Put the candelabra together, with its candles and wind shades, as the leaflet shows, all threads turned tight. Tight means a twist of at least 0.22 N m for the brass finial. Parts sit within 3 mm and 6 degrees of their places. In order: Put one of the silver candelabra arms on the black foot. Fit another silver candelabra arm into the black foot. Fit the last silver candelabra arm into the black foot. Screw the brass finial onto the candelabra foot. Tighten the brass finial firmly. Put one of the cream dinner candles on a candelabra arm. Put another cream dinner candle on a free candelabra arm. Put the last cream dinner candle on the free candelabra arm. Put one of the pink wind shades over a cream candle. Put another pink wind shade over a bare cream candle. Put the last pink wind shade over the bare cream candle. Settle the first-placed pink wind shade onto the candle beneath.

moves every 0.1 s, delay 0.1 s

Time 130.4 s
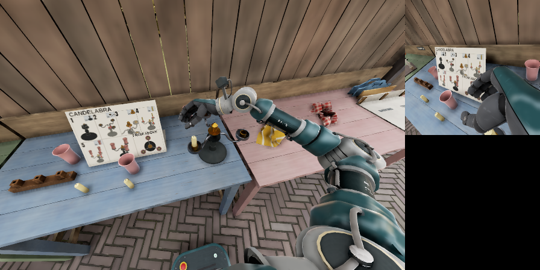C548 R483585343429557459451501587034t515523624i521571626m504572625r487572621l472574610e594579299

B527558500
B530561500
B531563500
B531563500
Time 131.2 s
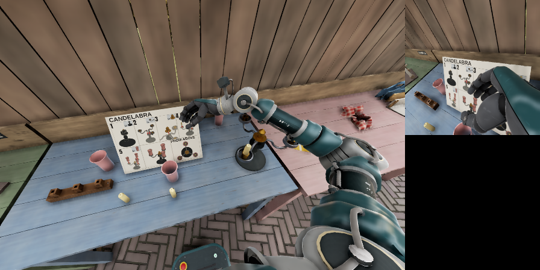C548 R484585343429557459451502587034t515523624i521571626m504572625r487572621l472574610e596579298

B520541500
B516532500
B511524500
B506514500
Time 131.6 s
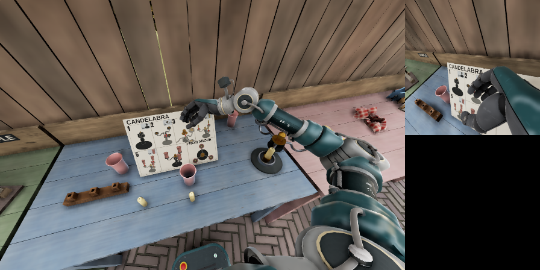C548 R484585343429557459451502587034t515523624i521571626m504572625r487572621l472574610e599578297

hold
hold
hold
hold
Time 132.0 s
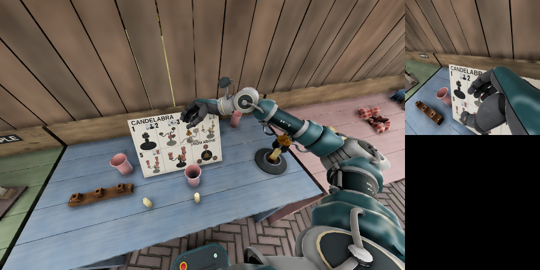C548 R484585343429557459451501587034t515523624i521571626m504572625r487572621l472574610e599578297

hold
hold
hold
hold
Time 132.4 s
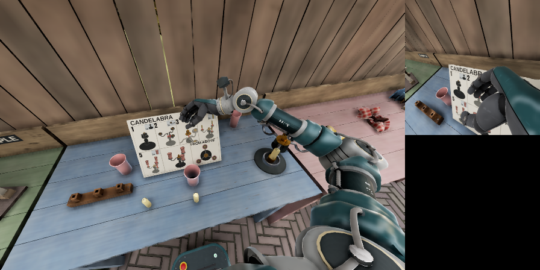C548 R484585343429557459451502587034t515523624i521571626m504572625r487572621l472574610e598579298

R496502495501500498500
R491506490502500496500
R483512481504501492500
R476518474506501489500
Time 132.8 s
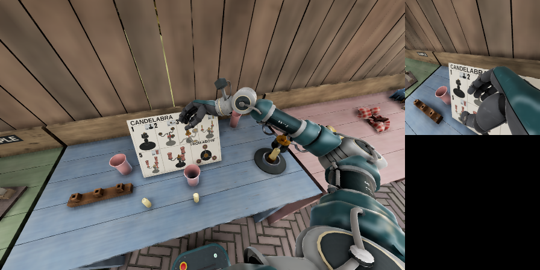C548 R482586341431560460451502587034t515523624i521571626m504572625r487572621l472574610e597579299

R468525465509501485500
R463530460510501482500
R461533459510502481500
R461534460510502481500
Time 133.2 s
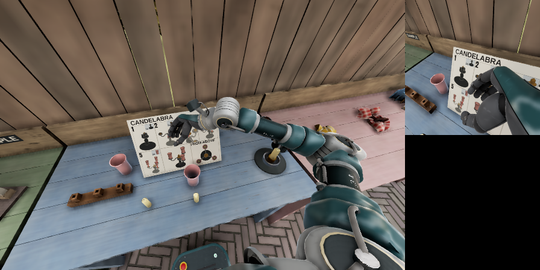C548 R469599327446579470453502588034t515523624i521571626m504572625r487572621l472574610e584582308

R461534460511502481500
R462535459511502481500
R463537459510502481500
R463539461509502481500
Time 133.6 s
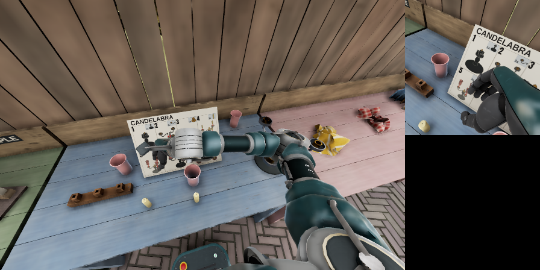C548 R457612313466592483456501590034t515523624i521571626m504572625r487572621l472574610e563588316

R464541462508501482500e420502505
R466543463508501483500e423485505
R473541471507501486500e434477502
R481536480505501490500e452488496
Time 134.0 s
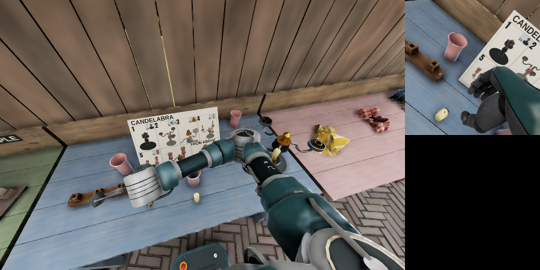C548 R442632296493600497458500591034t515523624i521571626m504572625r487572621l472574610e524586319

R491527489502501494500e476501494
R497518494501500498500
R500509498
hold
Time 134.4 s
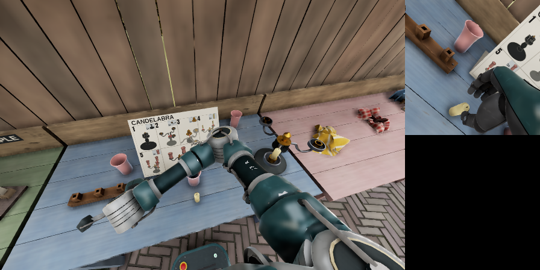C548 R439642293500600500459500591034t515523624i521571626m504572625r487572621l472574610e518587317

hold
hold
R502504499
R504510500
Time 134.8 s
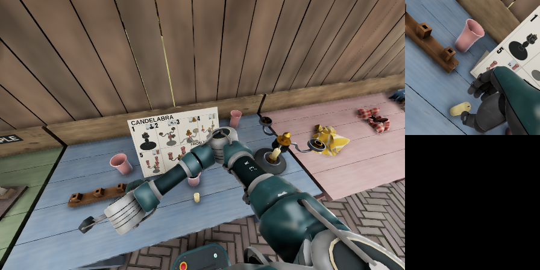C548 R439643293500600500459500591034t515523624i521571626m504572625r487572621l472574610e518587317

R504519500
R502524499
R501522499
R500515499
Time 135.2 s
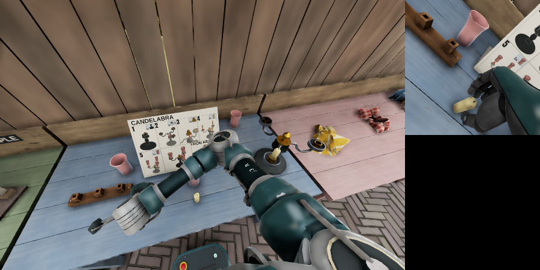C548 R440650293500600500459500591034t515523624i521571626m504572625r487572621l472574610e519590317

R500508499
hold
hold
hold
R500498499t500505500i500494500m500494500r500495500l500495500
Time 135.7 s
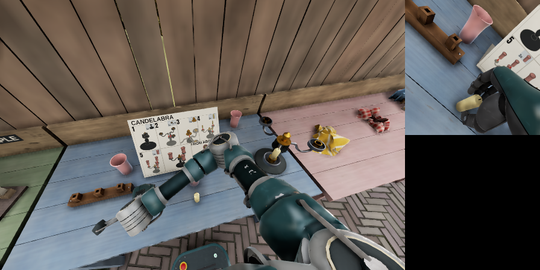C548 R440653293500600500459500591034t515523624i521571626m504572625r487572621l472574610e519592316

Rt500511500i500489500m500489500r500489500l500489500
R500498500t500504500i500498500m500499500r500493500l500494500
Rt500499501i500498500m500499500r500499500
R499498499t500502500i500497500m500496500r500497500l500497500
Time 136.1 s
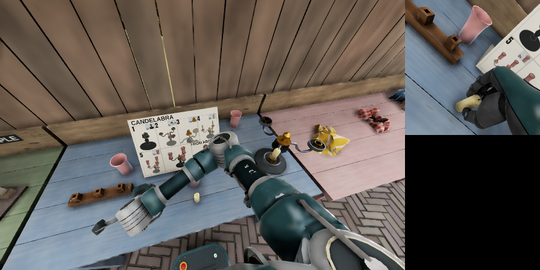C548 R440653293500600500459500591021t515529624i521565626m504566626r487564622l472566610e520591316

R499497498t500504500m500494500
R500493498t500503499i500498499m500499499
R500486499t500508498i500495498m500499499r500495500l501495500
R500473500t501513497i499493498m500498499
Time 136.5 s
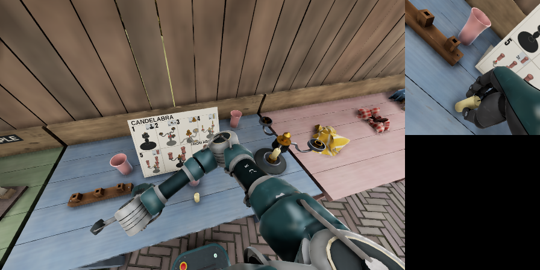C548 R440651293500600500459500591018t515530624i521562625m504563625r487561622l472563610e519591316

R499460499t501512497m500497499
R499446499t501509498e493464511
R499436499t501507498e490447513
R499431499t501509497i500492497e492440512
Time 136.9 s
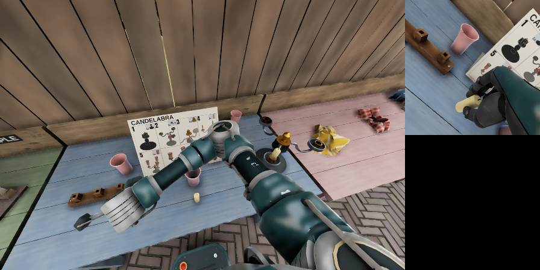C548 R440629293500600500459499591015t515532624i521562626m504563625r487557622l473559610e517575321

R499431498t501511496m500496498e493436507
R501431499499500500500t502513496i500491497
R505431500499501500500e508425500
R515433503499502500500e519418495
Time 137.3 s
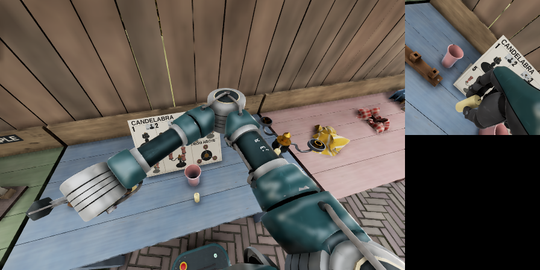C548 R441604293500600500459500591015t515532624i521561625m504562625r487557622l473559610e516557323

R524435505500503500500e531426492
R535442508500504500500e544447493
R544449510500505500500e553455490
R551456513500506500500e560469490
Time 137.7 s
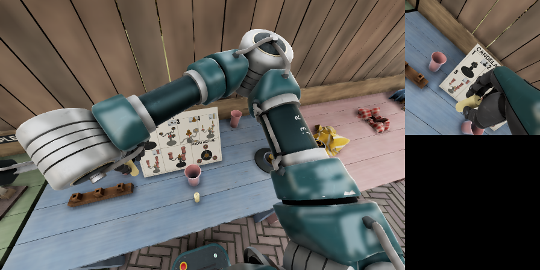C548 R455576297499600500464500593015t515532624i521562625m504562625r487557622l473559610e533523320

R555462514500507499500
R559470515499507499500
R561475516499507499500e570501485
R563480516500508499500e575498475
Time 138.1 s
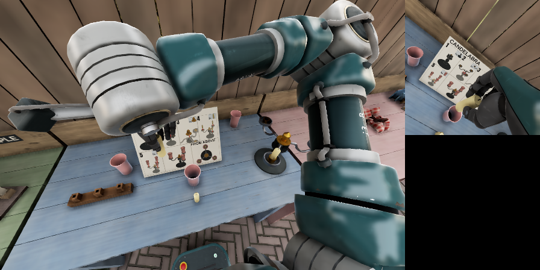C548 R475564303499600499472500596015t515532624i521561625m504562625r487557622l473559610e553518317

R564482516501508500500e574506470
R564486515500508500500e570518469
R564490517500508499500e565526467
R565493517500508499500
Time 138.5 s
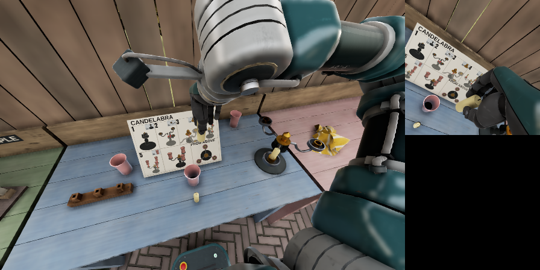C548 R505556311499600500485500599015t515532624i521562625m504562625r487557622l473559610e590524302

R565495517500508499500
R566498516500508500500
R566500516500509500500
R566502516500509499500
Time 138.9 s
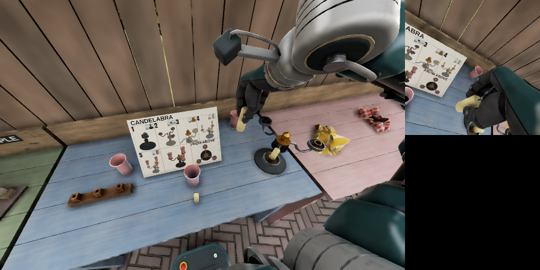C548 R533555319498600499497501600015t515532624i521562625m504562625r487557622l473559610e610540284

R565504517501508499500
R565507517501508499500
R565509516501508499500
R565511516500508499500
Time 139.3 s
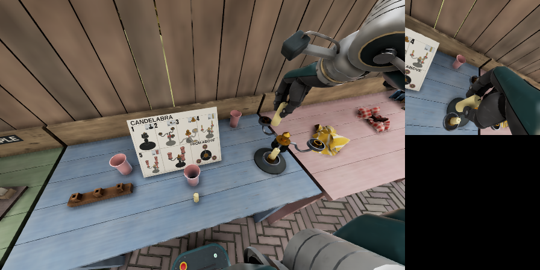C548 R557558326499600499507501600015t515532624i521562625m504562625r487557622l473559610e618550270

R564513516500508500500
R563516517501508500500e505519465
R563519516501508499500e504519469
R561523516501508499500
